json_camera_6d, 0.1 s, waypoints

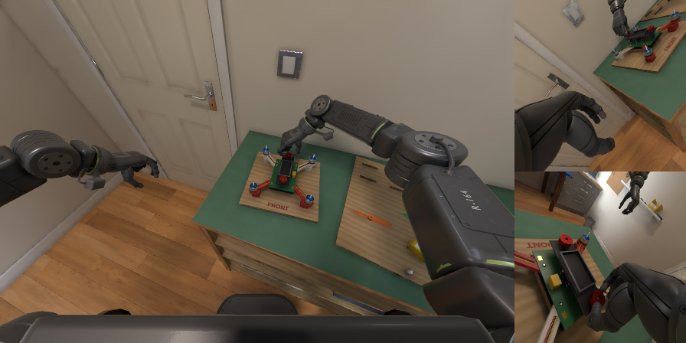R 119 -62 658, -1 64 77, -99 13 -11, 11, tips 14 23 90, 14 56 91, 5 37 63, -8 34 56, -18 33 50. L -315 22 491, 0 64 77, -50 67 -56, 32, tips 13 -17 104, 20 -62 105, 5 -62 105, -8 -34 55, -18 -32 50. Base. Head 0 50. Camera 563, 0 -64 -77
{"right": {"position": [0.119, -0.062, 0.658], "rotation": [0.172, 0.757, -0.630, -0.985, 0.129, -0.114], "gripper": 0.011, "thumb": [0.014, 0.023, 0.090], "index": [0.014, 0.056, 0.091], "middle": [0.005, 0.037, 0.063], "ring": [-0.008, 0.034, 0.056], "little": [-0.018, 0.033, 0.050]}, "left": {"position": [-0.315, 0.022, 0.491], "rotation": [0.867, 0.384, -0.317, -0.498, 0.666, -0.556], "gripper": 0.032, "thumb": [0.013, -0.017, 0.104], "index": [0.020, -0.062, 0.105], "middle": [0.005, -0.062, 0.105], "ring": [-0.008, -0.034, 0.055], "little": [-0.018, -0.032, 0.050]}, "base": [0.000, 0.000, 0.000], "head": [0.002, 0.871]}

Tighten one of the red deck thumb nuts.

{"right": {"position": [0.119, -0.062, 0.658], "rotation": [0.171, 0.759, -0.628, -0.985, 0.127, -0.115], "gripper": 0.010, "thumb": [0.014, 0.023, 0.090], "index": [0.014, 0.053, 0.091], "middle": [0.005, 0.037, 0.063], "ring": [-0.009, 0.034, 0.056], "little": [-0.017, 0.032, 0.050]}, "left": {"position": [-0.316, 0.021, 0.491], "rotation": [0.862, 0.389, -0.326, -0.507, 0.660, -0.554], "gripper": 0.032, "thumb": [0.013, -0.017, 0.104], "index": [0.020, -0.061, 0.105], "middle": [0.005, -0.062, 0.105], "ring": [-0.009, -0.034, 0.055], "little": [-0.018, -0.032, 0.049]}, "base": [0.000, 0.000, 0.000], "head": [-0.004, 0.870]}
